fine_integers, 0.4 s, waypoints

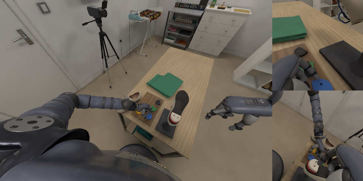R 330 -240 382, -17 4 -98, 20 98 1, 44, tips 15 6 125, 15 87 126, 6 44 74, -10 40 66, -22 39 60. L 413 20 56, -24 -53 -81, -91 42 0, 29, tips 15 -14 124, 15 -72 125, 6 -43 65, -10 -41 59, -22 -41 53. Camera 120 24 727, 58 20 -79, 32 -95 0
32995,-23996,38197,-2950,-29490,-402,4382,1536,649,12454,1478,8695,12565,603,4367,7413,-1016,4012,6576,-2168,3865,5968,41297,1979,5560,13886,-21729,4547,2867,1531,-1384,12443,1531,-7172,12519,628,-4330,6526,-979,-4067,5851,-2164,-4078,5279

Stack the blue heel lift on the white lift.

33027,-24029,38171,-2949,-29487,-401,4355,1536,610,12453,1481,8713,12565,605,4389,7428,-1021,4004,6574,-2138,3866,5972,41404,1211,13492,10825,-23151,3521,1354,1614,-2694,12289,1636,-5875,12284,626,-4499,6368,-976,-4208,5710,-2166,-4187,5148
